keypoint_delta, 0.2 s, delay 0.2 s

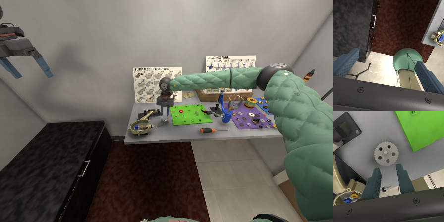R -10 537 581, -4 98 -21, 98 -1 -22, 31. L -533 191 439, 0 100 0, 100 0 7, 110. Base. Head -4 41. Camera 1424, 0 66 75, 100 0 0

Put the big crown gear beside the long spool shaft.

R511537561493455403467455410 L499501501 B500500500
